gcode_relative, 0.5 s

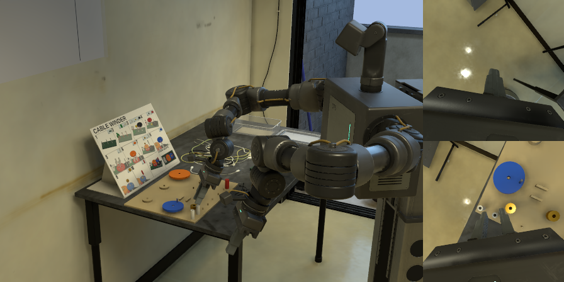R 540 -273 70, 42 3 -91, 6 -100 0, 26. L 507 291 202, 42 0 -91, 0 -100 0, 0. Base. Camera 699 1454 925, -11 -93 -34, -99 12 0

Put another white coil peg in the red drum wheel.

T1 G91 G1 X-0.7 Y-1.1 Z-13.6
